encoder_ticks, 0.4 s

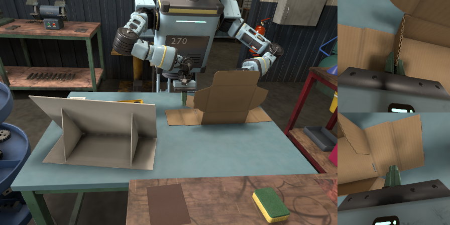R joints 101 24 -111 115 61 -73 102, 399 -72 55, 22 0 -98, -5 -100 -1, 0. L joints 71 50 -81 113 38 -71 67, 473 225 18, 40 -1 -92, -4 -100 -1, 4. Torso joints 470. Base. Camera 1366 -362 627, -83 18 -53, 18 98 6
3201,2321,786,3360,2739,1217,3205,0,2857,2613,1121,3330,2485,1246,2805,4,470,0,0,2048

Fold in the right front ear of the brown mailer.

3180,2329,767,3513,2677,1144,3344,0,2847,2612,1114,3316,2478,1268,2795,0,471,0,0,2048
